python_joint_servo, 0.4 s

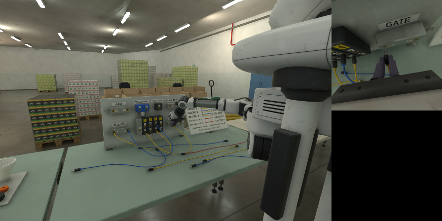R joints 50 97 -90 91 73 -64 46, 921 -43 134, 57 1 -82, 0 -100 -1, 12. Torso joints 612. Base. Camera -26 490 475, 87 -44 -21, -44 -90 1
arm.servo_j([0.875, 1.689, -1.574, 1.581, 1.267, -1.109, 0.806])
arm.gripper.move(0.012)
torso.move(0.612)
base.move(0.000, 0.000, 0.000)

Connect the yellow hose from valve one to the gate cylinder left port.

arm.servo_j([0.840, 1.678, -1.573, 1.516, 1.264, -1.101, 0.776])
arm.gripper.move(0.000)
